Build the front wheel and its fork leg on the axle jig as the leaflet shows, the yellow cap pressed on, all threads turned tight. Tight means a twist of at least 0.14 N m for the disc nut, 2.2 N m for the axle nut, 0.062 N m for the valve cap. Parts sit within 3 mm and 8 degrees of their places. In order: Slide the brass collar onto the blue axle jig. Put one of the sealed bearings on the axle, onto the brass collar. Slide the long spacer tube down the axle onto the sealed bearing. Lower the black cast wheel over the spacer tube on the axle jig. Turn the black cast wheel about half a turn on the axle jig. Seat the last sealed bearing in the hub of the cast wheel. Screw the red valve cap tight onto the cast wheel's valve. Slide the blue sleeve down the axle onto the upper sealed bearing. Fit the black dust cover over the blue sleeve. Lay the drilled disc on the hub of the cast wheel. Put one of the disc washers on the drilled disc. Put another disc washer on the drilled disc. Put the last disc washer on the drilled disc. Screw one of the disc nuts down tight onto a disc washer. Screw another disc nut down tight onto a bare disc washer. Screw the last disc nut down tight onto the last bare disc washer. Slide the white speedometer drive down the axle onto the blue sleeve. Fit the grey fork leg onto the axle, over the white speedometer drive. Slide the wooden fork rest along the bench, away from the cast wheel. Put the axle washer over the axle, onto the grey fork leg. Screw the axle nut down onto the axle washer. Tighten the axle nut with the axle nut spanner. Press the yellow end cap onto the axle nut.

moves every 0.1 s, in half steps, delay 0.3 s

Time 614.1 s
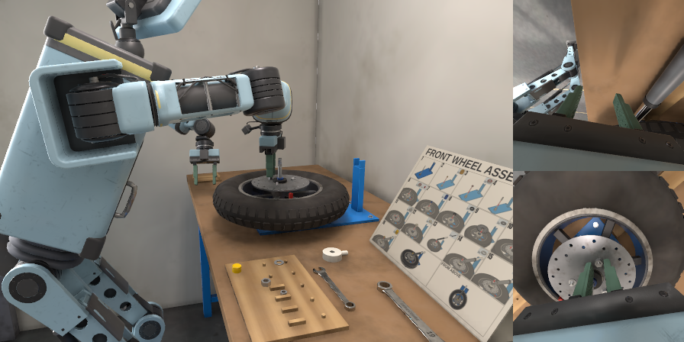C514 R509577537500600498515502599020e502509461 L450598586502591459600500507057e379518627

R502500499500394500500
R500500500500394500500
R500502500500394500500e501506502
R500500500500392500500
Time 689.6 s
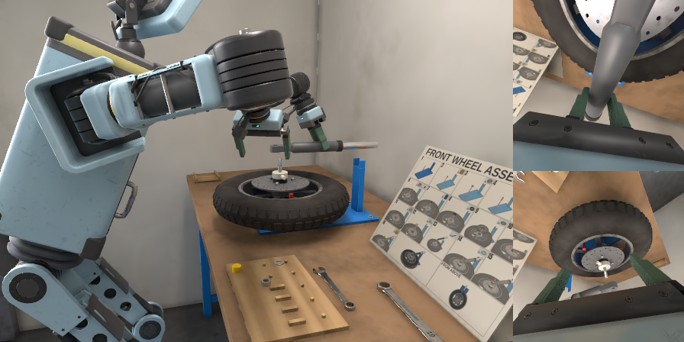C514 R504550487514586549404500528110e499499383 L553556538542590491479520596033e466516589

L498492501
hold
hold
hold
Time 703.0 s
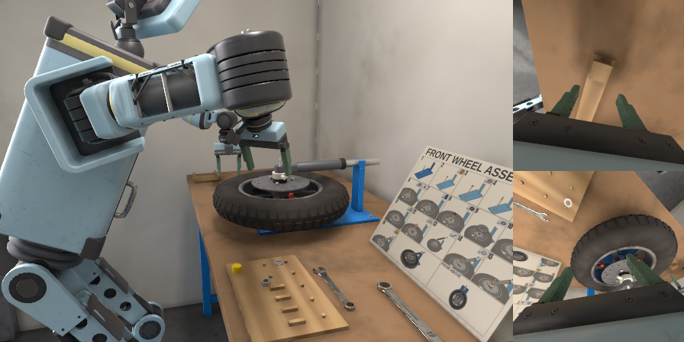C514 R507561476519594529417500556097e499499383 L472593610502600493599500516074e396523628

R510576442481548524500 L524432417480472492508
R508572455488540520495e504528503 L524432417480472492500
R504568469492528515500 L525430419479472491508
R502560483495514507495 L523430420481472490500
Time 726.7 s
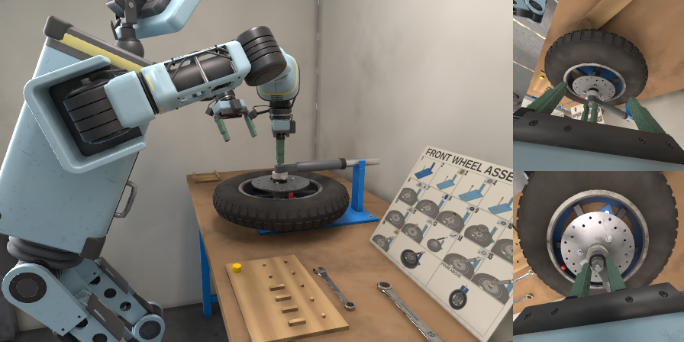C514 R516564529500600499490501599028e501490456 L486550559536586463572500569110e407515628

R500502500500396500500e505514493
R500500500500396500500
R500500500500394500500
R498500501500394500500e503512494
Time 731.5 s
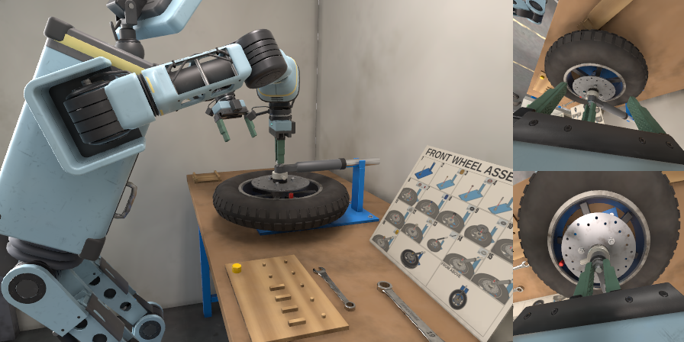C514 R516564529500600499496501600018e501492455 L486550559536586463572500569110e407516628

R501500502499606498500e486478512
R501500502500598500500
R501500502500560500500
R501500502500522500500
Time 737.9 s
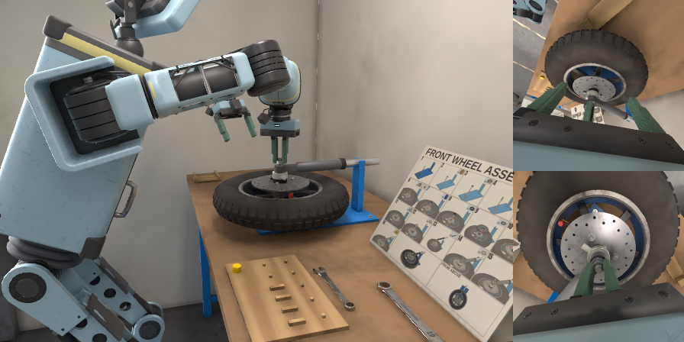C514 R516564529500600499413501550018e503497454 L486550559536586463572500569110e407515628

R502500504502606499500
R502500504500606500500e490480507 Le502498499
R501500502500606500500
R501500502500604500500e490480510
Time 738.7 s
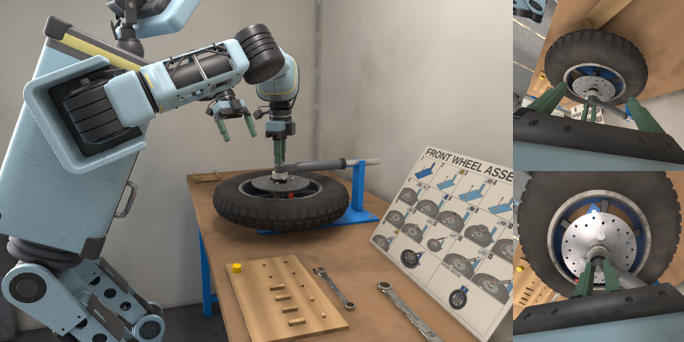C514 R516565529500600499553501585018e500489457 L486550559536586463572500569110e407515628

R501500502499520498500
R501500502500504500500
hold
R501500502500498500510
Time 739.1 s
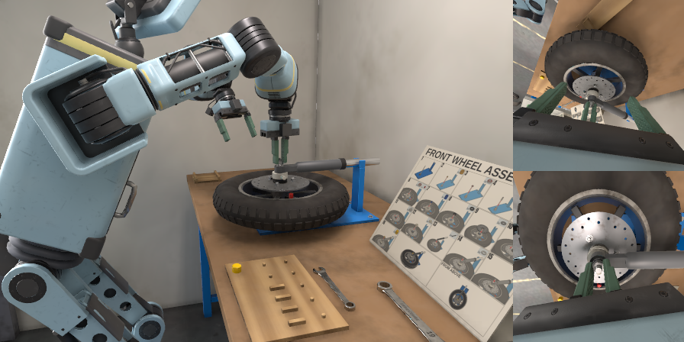C514 R516565529500600498591500542018e498486458 L486550559536586463572500569110e407515628

hold
hold
hold
R499500498500492500500
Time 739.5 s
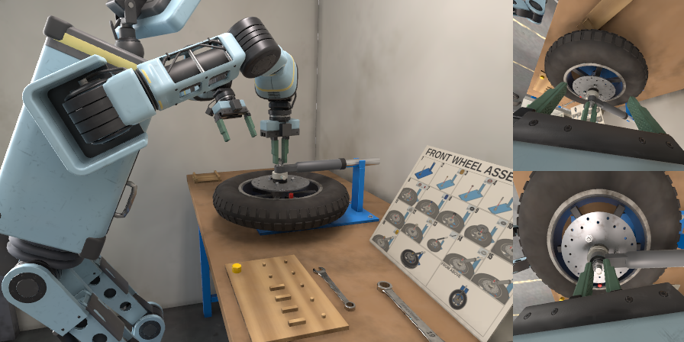C514 R516565529500600499591500542026e498486459 L486550559536586463572500569110e407515628

R499500498500456500500
R500500500500416500500
R500500500500398500500e510518490
R502500499500396500500
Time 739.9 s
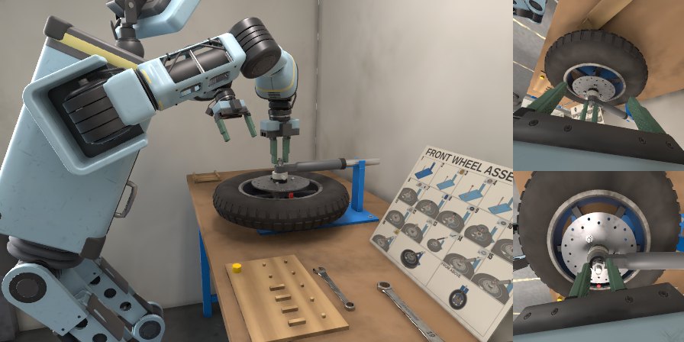C514 R516565529500600499588500548028e498486458 L486550559536586463572500569110e407515628

R502500499500394500500e509516491
R500500500502394499500
R500500500500394500500
R500502500500396500500e507516496
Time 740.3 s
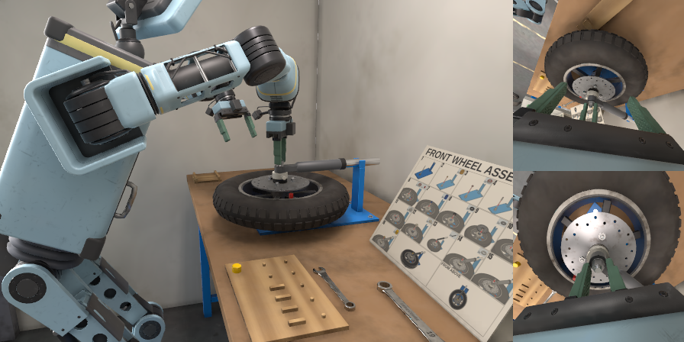C514 R516565529500600499530501595028e500490456 L486550559536586463572500569110e407515628

R500500500500396500500
R500500500500394500500
R500502500500394500500e504512495
R500500500500396500500
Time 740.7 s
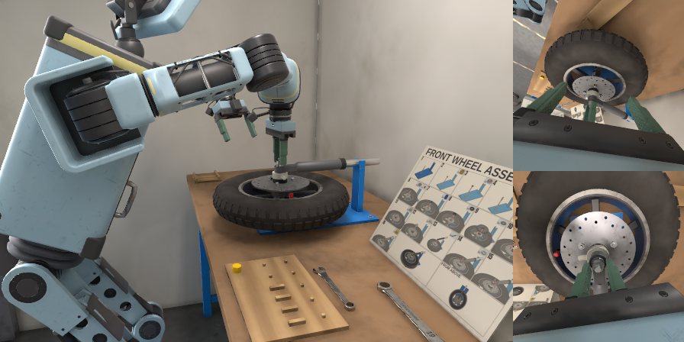C514 R516564529501600499452501588028e502494455 L486550559536586463572500569110e407515628

R498498501500396500500
R500500500500394500500e503510496
R502502499502394499500
R500500500502394499500
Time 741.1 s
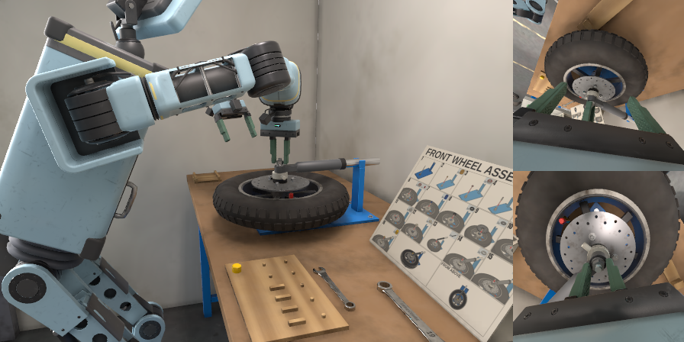C514 R516565529500600499403500526028e503497454 L486550559536586463572500569110e407515628

R500502500500394500500e504516498
R500500500499396498500
R498500501500396500500e501508502
R500500500500394500500
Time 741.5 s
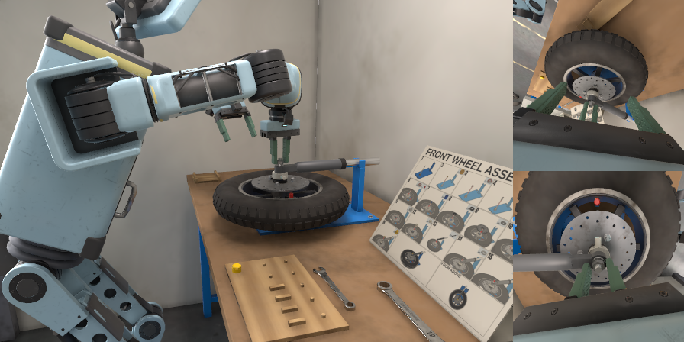C514 R516565529500600500415500448028e505500453 L486550559536586463572500569110e407515628

R500500500500394500500
R500500500500394500500e501508497
R502500499502394499500
R500500500502396499500e502504499
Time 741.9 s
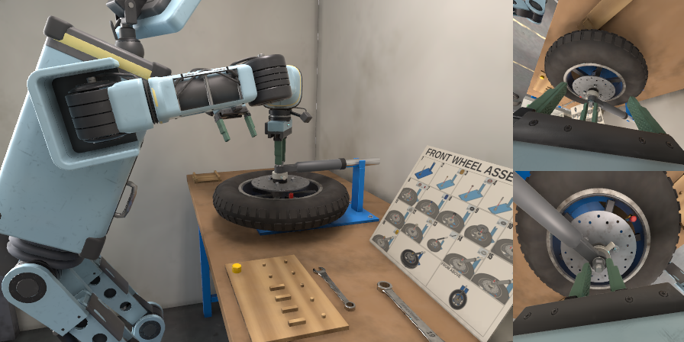C514 R516565529499600499478499402028e505503453 L486550559536586463572500569110e407515628

R500500500500396500500
R500500500500402500500
R500500500500438500500
hold
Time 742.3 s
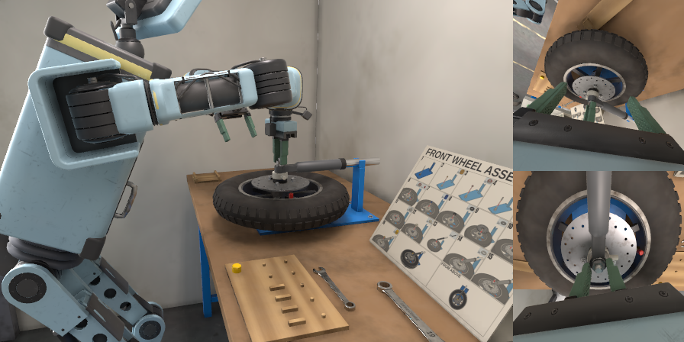C514 R516565529500600499555499416028e505505453 L486550559535586463572500569110e407515628

hold
R500500500500500500472
hold
hold
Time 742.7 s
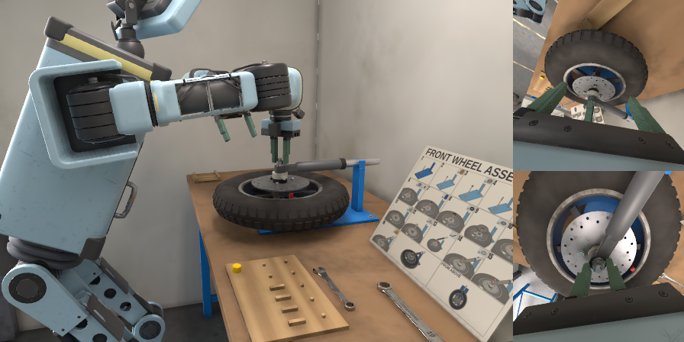C514 R516564529500600499582500442028e506506453 L486550559536586463572500569110e407515628

hold
R500500500500508500500
R500500500500546500500e498490501
R500500500500584500500
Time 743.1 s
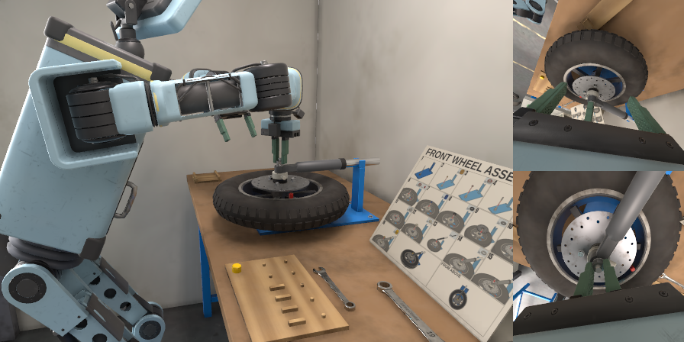C514 R516564529499600499582500443018e505506453 L486550559536586463572500569110e407515628

R500500500500602500500e499490503
R500500500500604500500
R500500500500604500500e499490503
R500500500500606500500
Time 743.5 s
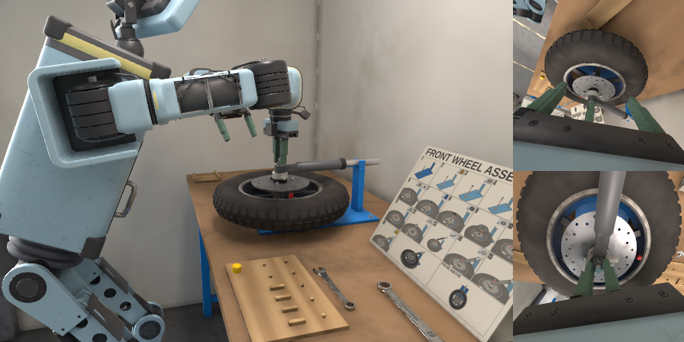C514 R516565529499600499550500413018e505505453 L486550559536586463572500569110e407515628

R500500500500606500500e499492503
R501500502498606501500
R499500503498606501500e496488505
R499500503500606500500
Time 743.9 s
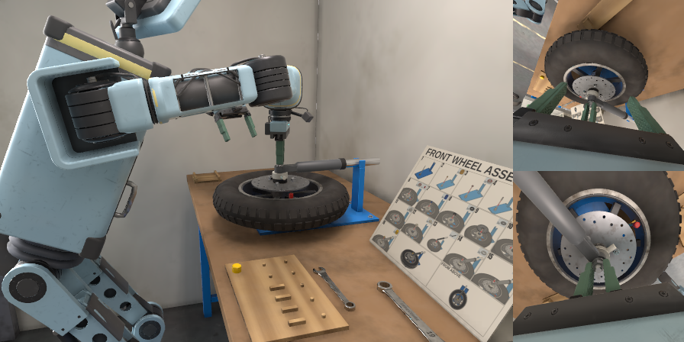C514 R516565529500600500472500404018e505503453 L486550559536586463572500569110e407515628

R499500503500604500500e496486502
R501500502500604500500
R501500502500606500500e495482503
R501500502500606500500
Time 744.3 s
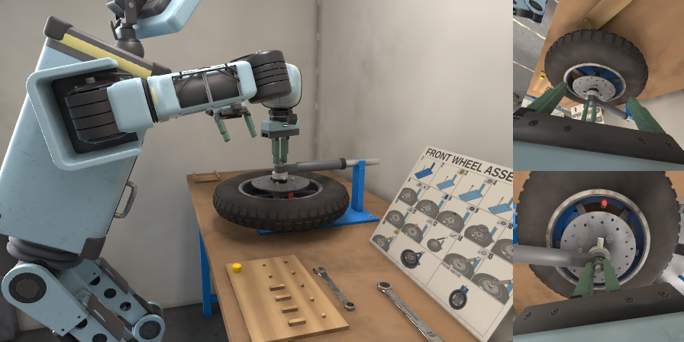C514 R516565529500600499411500454018e505501453 L486550559536586463572500569110e407515628

R501500502500606500500
R502500504500606500500e495488507
R502500504500606500500
R502500504500604500500e494482506
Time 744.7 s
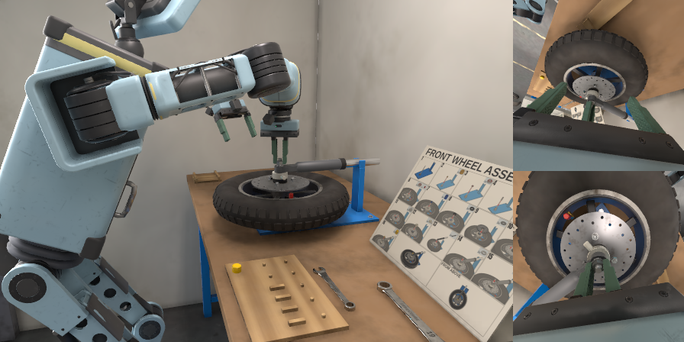C514 R516565529500600499405501532018e504498454 L486550559536586463572500569110e407515628

R502500504500604500500
R501500502500606500500e490480507
R501500502502606499500
R501500502500606500500
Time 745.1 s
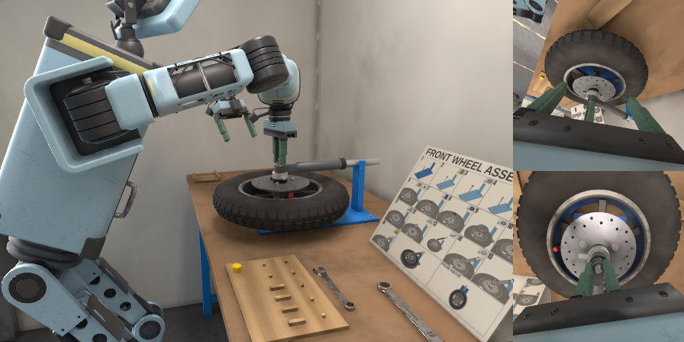C514 R516565529500600499457501590018e503495455 L486550559536586463572500569110e407515628

R501500502500606500500e491484509
R501500502500606500500
R501500502500604500500e489480508
R501500502500598500500
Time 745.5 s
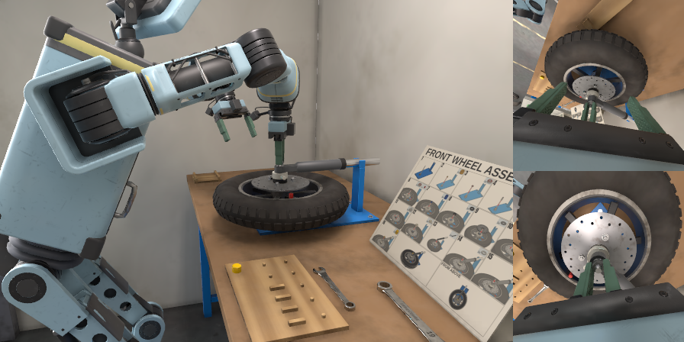C514 R516565529500600499536501593018e501491456 L486550559536586463572500569110e407515628

R501500502500562500500
hold
hold
hold
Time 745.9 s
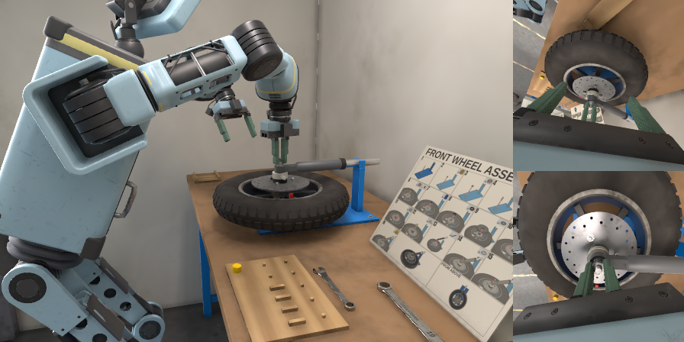C514 R516565529500600499589501545018e499487458 L486550559536586463572500569110e407515628

R501500502500500500510
hold
R500500500500498500500
hold
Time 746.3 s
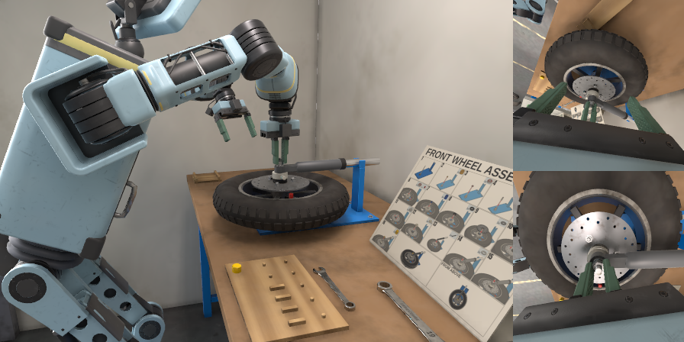C514 R516565529500600499591501542018e499487458 L486550559536586463572500569110e407515628

R500500500500476500500
R500500500500432500500e504508495
R500500500500404500500
R500500500500396500500
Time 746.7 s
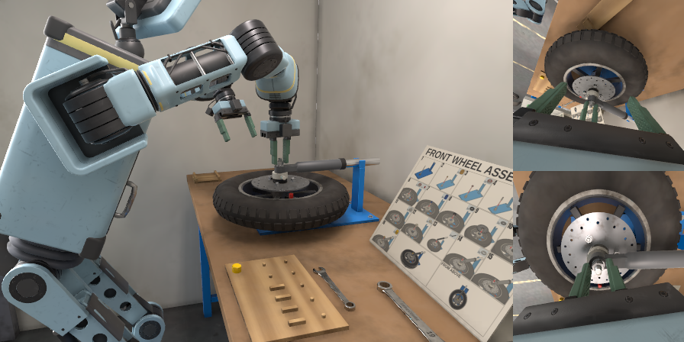C514 R516565529500600499590501544028e499487458 L486550559536586463572500569110e407515628

R500500500500396500500e509516491
R500500500502394499500
R500500500502394499500
R499504498500396500500e509516495
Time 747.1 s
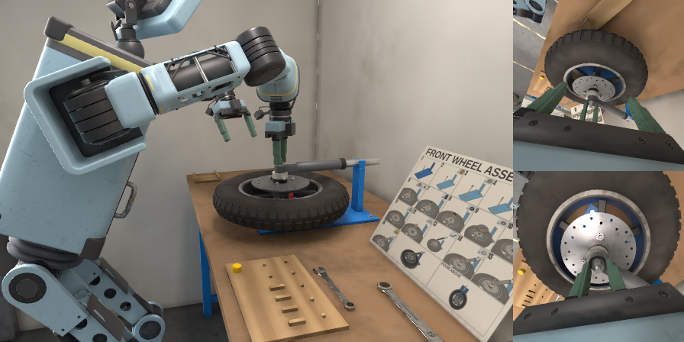C514 R516565529500600499539501592028e500490457 L486550559536586463572500569110e407515628

R502500499500396500500
R500500500499394498500
R500500500500394500500e504510498
R500500500500394500500
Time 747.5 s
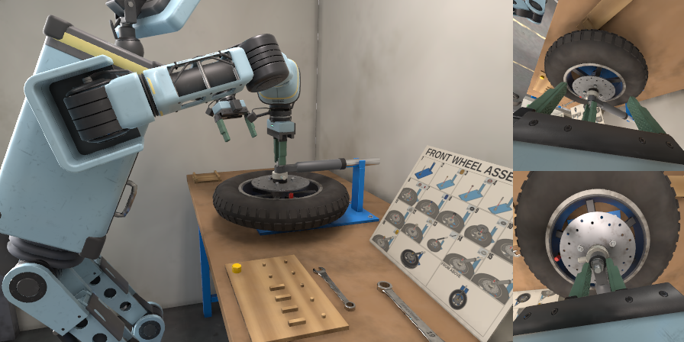C514 R516565529500600500461500592028e502494455 L486550559535586463572500569110e407515628

R500500500500396500500
R500500500500396500500e504512498
R500500500500394500500
R500500500502394499500
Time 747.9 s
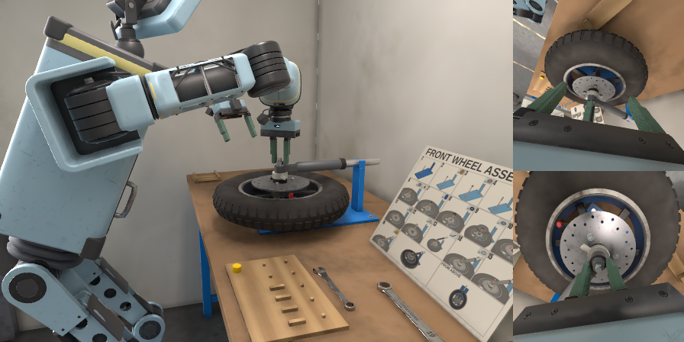C514 R516565529500600500406500535028e503497454 L486550559536586463572500569110e407515628

R500502500502396499500e504510498
R500500500500396500500
R500500500500394500500
R500502500500394500500e502512499
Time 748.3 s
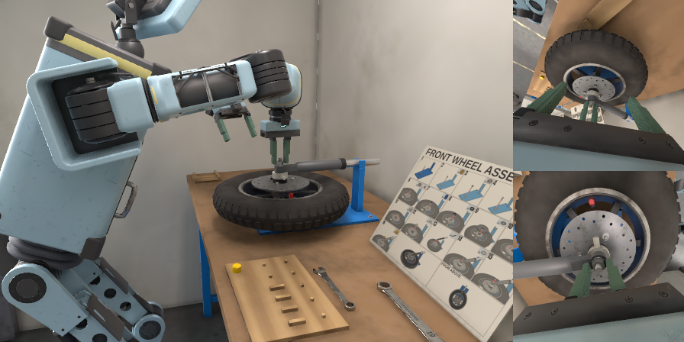C514 R516565529500600500410500457028e505501453 L486550559536586463572500569110e407515628

R500500500502394499500
R498500501502394499500e502508499
R499500498499394498500
R500498500499394498500e500506500
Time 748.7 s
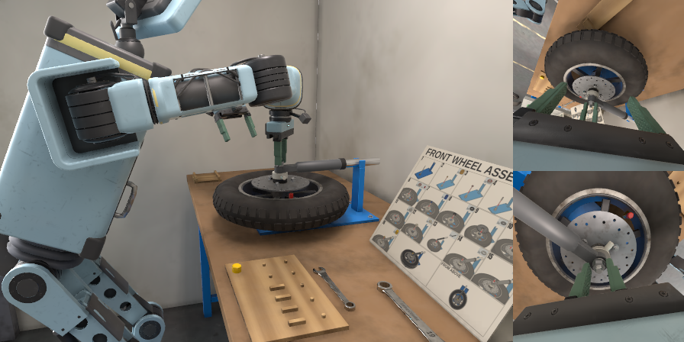C514 R516565529499600499468499405028e505503453 L486550559536586463572500569110e407515628

R500500500500396500500
R500502500500396500500e501508502
R500502500500418500500
R500500500500462500500
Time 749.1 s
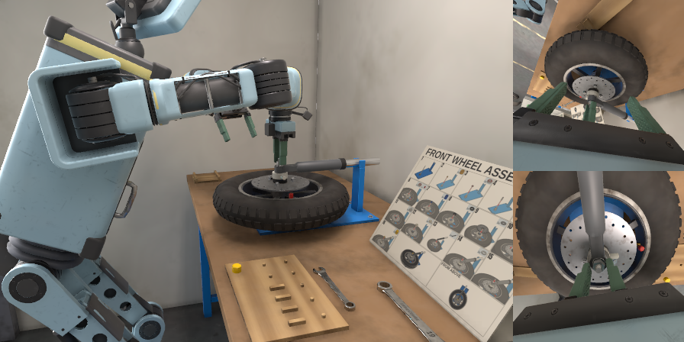C514 R516565529500600499547499412028e505505453 L486550559536586463572500569110e407515628

hold
R500500500500500500500
R500500500500500500472
hold
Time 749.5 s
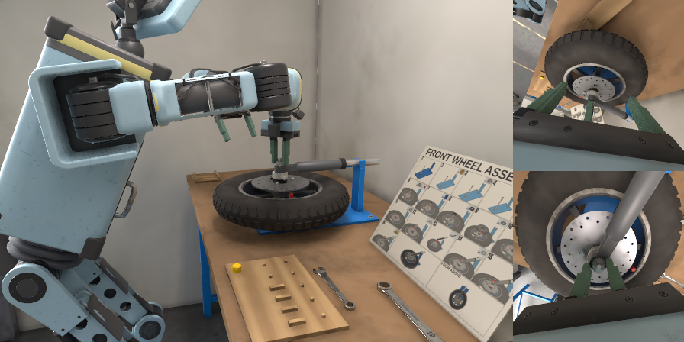C514 R516565529500600498582499442028e505506453 L486550559536586463572500569110e407515628

hold
hold
R500500500500524500500
R500500500500566500500e499492498
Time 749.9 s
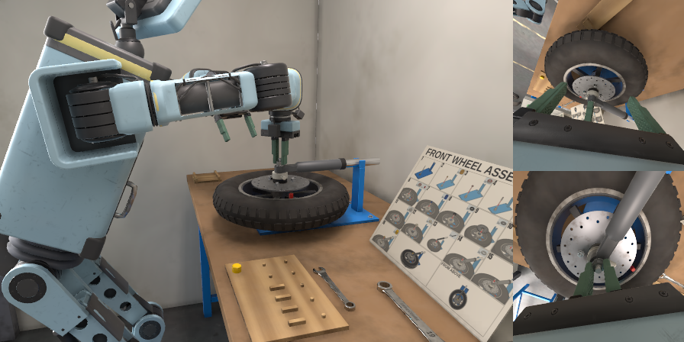C514 R516565529500600498582499443018e505506453 L486550559536586463572500569110e407515628

R500500500500596500500
R500500500500604500500e499492503
R500500500500606500500
R501500502500606500500e497486499
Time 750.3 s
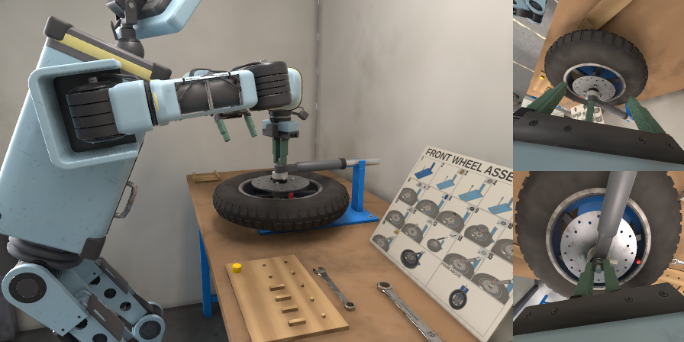C514 R516565529500600499559499419018e505506453 L486550559536586463572500569110e407515628

R501500502500606500500
R501500502500606500500
R501500502500604500500e497488499
R501500502500604500500
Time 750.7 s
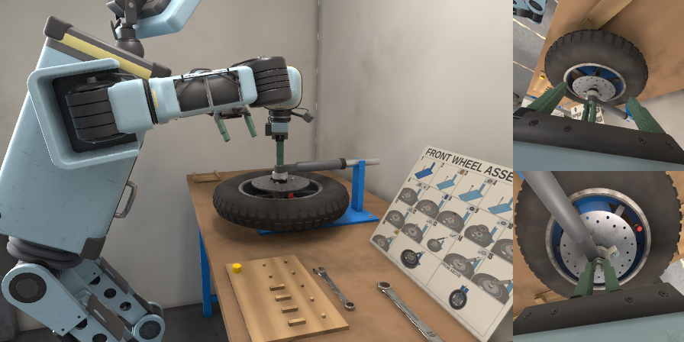C514 R516565529500600499482499402018e505504453 L486550559536586463572500569110e407515628

R501500502500606500500
R501498502500606500500e496486502
R501498502500606500500
R501498502500606500500e496484505
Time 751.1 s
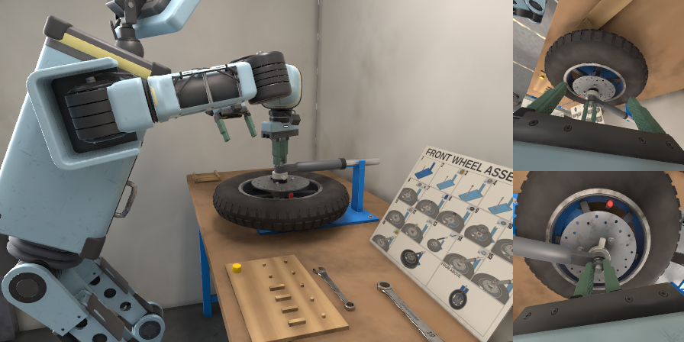C514 R516565529500600499417500445018e505502453 L486550559536586463572500569110e407515628

R501498502500606500500
R501498502500604500500e495484503
R501498502500604500500
R501498502500606500500e494484506
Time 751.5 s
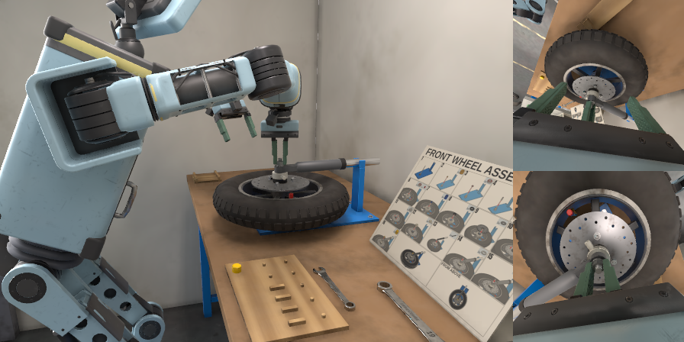C514 R516565529500600499402501522018e504499453 L486550559535586463572500569110e407515628

R501498502501606502500
R501498502500606500500e494484506
R501498502500606500500e490478507 Le500500500
R501498502500606500500
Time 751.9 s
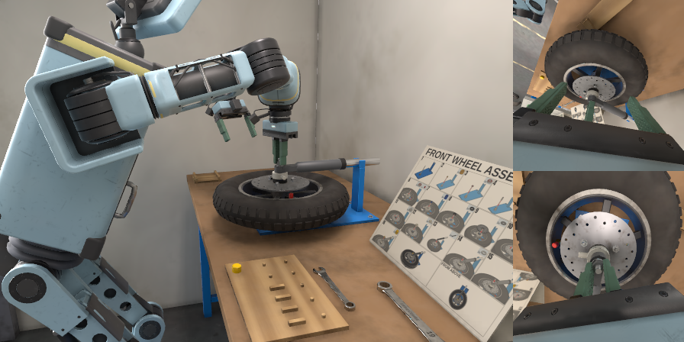C514 R516565529501600499448501585018e503496454 L486550559536586463572500569110e407515628

R501498502500606500500e491482505
R499498503500608500500
R499498503500608500500e489480508
R501500502500608500500
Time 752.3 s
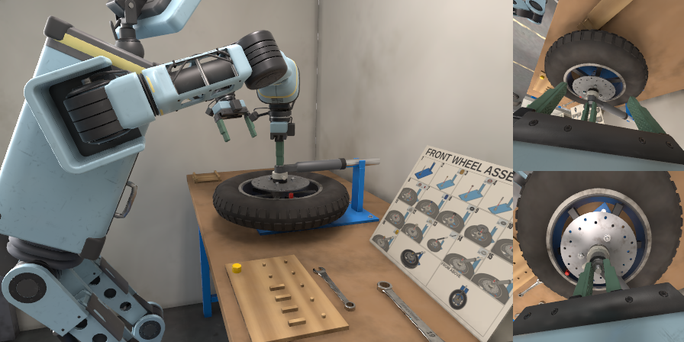C514 R516565529500600498525501597020e501492456 L486550559536586463572500569110e407515628

R501500502500582500500
R501500502502540499500
hold
R502500499500502500500
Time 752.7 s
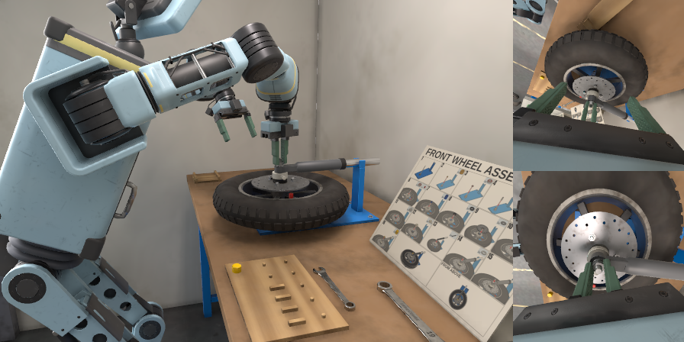C514 R516565529500600498586501551019e499489458 L486550559536586463572500569110e407515628

hold
hold
R500500500500532500500e493488504
R500500500500558500500
R500500500500544500500
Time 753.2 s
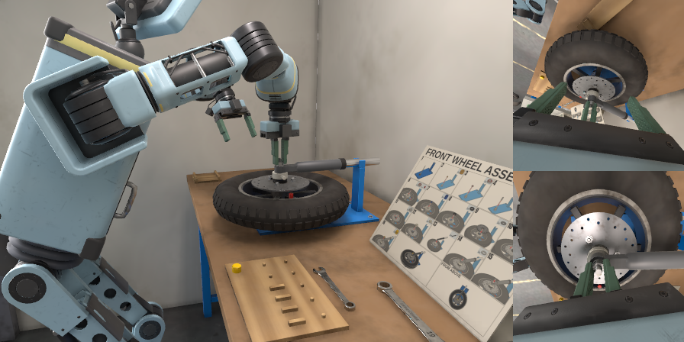C514 R516565529500600499591500542018e499488458 L486550559536586463572500569110e407515628

hold
hold
R500500500500502500510
R500500500500502500509
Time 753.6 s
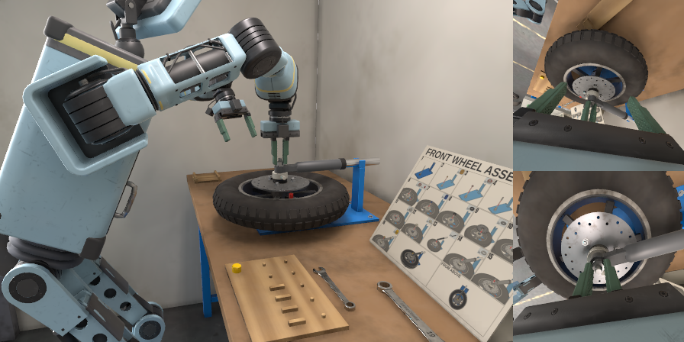C514 R516565529500600499599500517020e498486458 L486550559536586463572500569110e407515628

hold
hold
hold
hold
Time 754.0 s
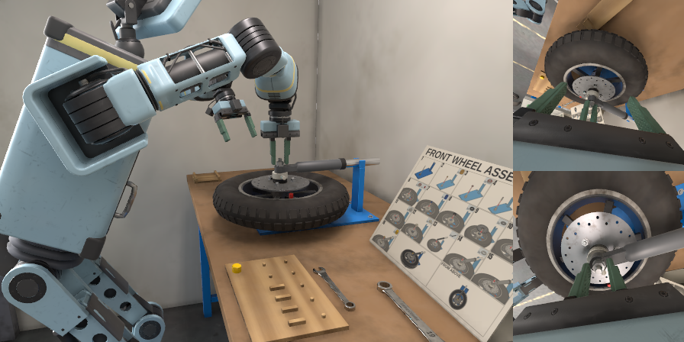C514 R516565529500600499599500516029e498486458 L486550559536586463572500569110e407515628

R500486500
R501472497
R507460487
R513458473500500500503e499472473
R523474449e504470457
R531496427e516484437
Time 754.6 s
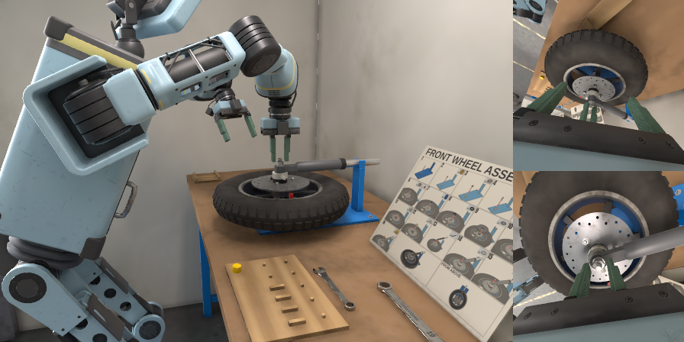C514 R516562529500600499599500516029e498485458 L486550559536586463572500569110e407515628

R538514414e521496425
R541524410e520502426
R541528410500498500500e516504428
R538530410500498500504
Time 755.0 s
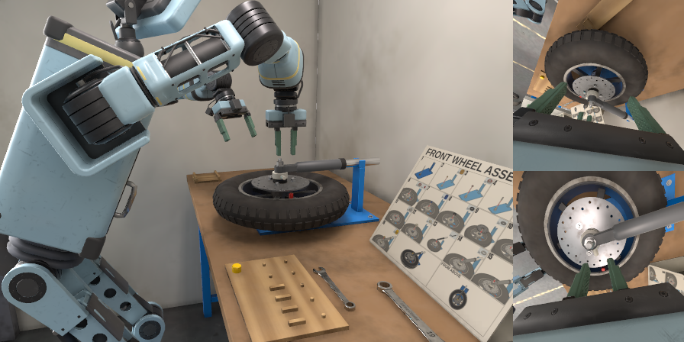C514 R521557518500600499599500516032e499479448 L486550559536586463572500569110e407515628

R538532410
R539532411498500501505
R539532411
R538532410e506528426
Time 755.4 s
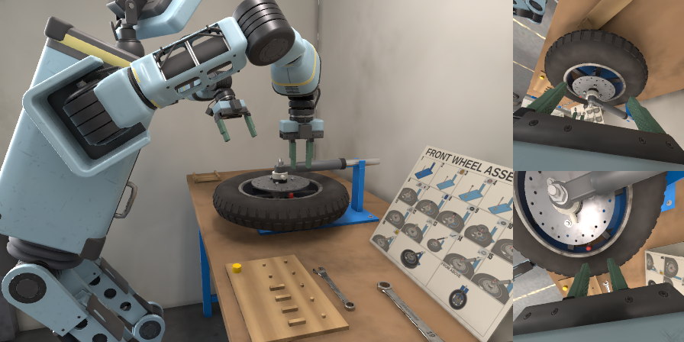C514 R530563498500600500599500517032e503480431 L486550559536586463572500569110e407515628

R538530410499498498500e503532426
R541530410e502542427
R541532410e498546428
R540530409500500500504e495548430
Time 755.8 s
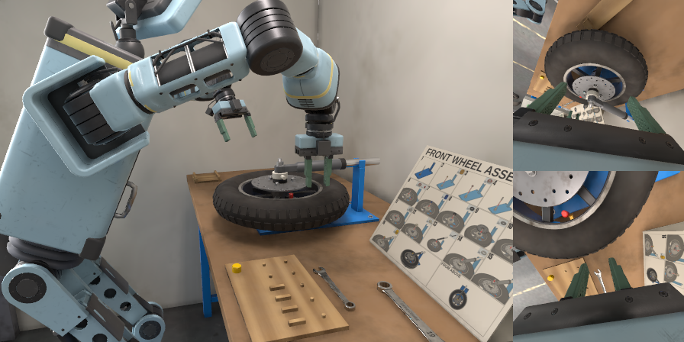C514 R538570479499600499599501517037e506486416 L486550559536586463572500569110e407515628

R538530410
R538532410
R539530411
R539530411e489540458
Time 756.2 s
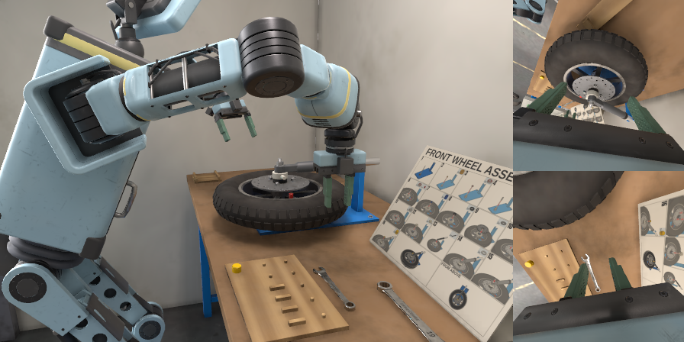C514 R548576459500600499598500518041e505495400 L486550559536586463572500569110e407515628

R539530411e490540464
R540532409499498498503e489528472
R540530409e490522478
R536532410e494524485
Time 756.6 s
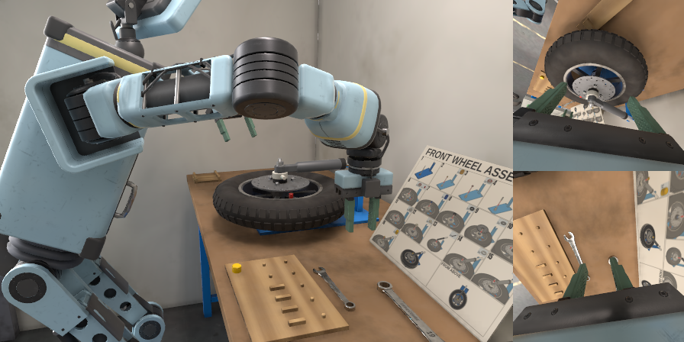C514 R556583439500600500598500518041e503503389 L486550559536586463572500569110e407515628

R536528415
R535526420
R527520440
R517512464
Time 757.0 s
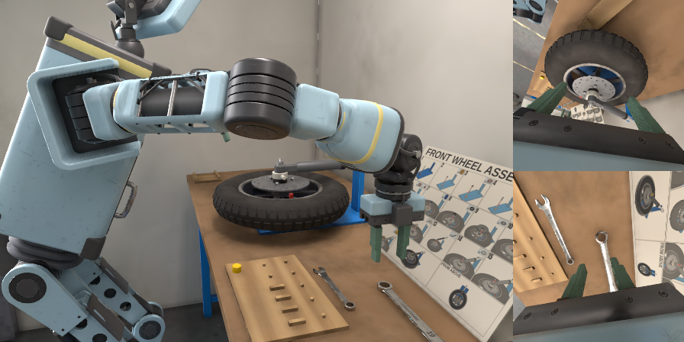C514 R565590419500600500598500519044e501509384 L486550559536586463572500569110e407515628

R508506485
hold
R500500500
hold
